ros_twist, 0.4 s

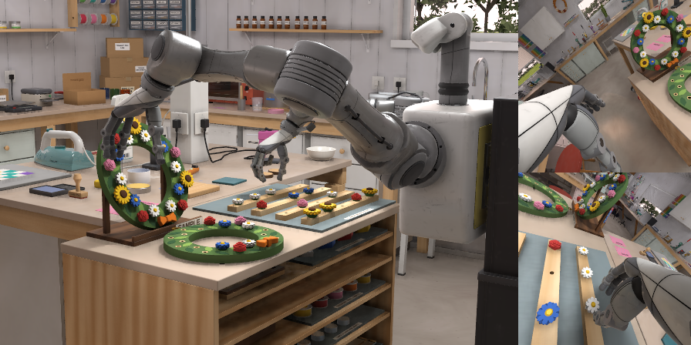R 756 -375 941, 0 0 -100, 64 77 0, 39, tips 14 23 134, 26 78 135, 7 78 135, -11 43 71. L 523 497 1152, 0 0 -100, -100 0 0, 104, tips 9 10 133, 25 -112 135, 6 -113 135, -11 -113 131. Base. Camera -546 1704 1421, 53 -82 -19, -84 -54 1

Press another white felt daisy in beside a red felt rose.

right_twist: {linear: {x: -0.003, y: 0.006, z: -0.045}, angular: {x: 0.00, y: 0.00, z: 0.00}}
right_gripper: {position: 0.039}
right_thumb: {thumb_x: 0.000, thumb_y: 0.000, thumb_z: 0.000}
right_index: {index_x: 0.000, index_y: 0.000, index_z: 0.000}
right_middle: {middle_x: 0.000, middle_y: 0.000, middle_z: 0.000}
right_ring: {ring_x: 0.000, ring_y: 0.000, ring_z: 0.000}
left_twist: {linear: {x: 0.000, y: 0.000, z: 0.000}, angular: {x: 0.00, y: 0.00, z: 0.00}}
left_gripper: {position: 0.104}
left_thumb: {thumb_x: 0.000, thumb_y: 0.000, thumb_z: 0.000}
left_index: {index_x: 0.000, index_y: 0.000, index_z: 0.000}
left_middle: {middle_x: 0.000, middle_y: 0.000, middle_z: 0.000}
left_ring: {ring_x: 0.000, ring_y: 0.000, ring_z: 0.000}
cmd_vel: {linear: {x: 0.000, y: 0.000}, angular: {z: 0.000}}
